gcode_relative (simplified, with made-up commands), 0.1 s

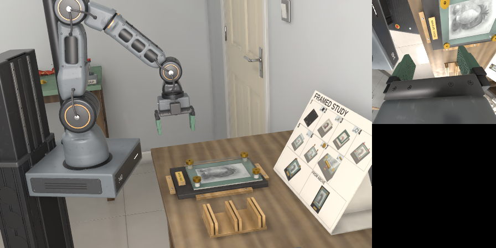R 343 71 201, 0 0 -100, 94 34 0, 94. Base. Camera 679 -1324 711, -20 92 -33, 98 19 -8

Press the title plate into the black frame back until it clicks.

M2
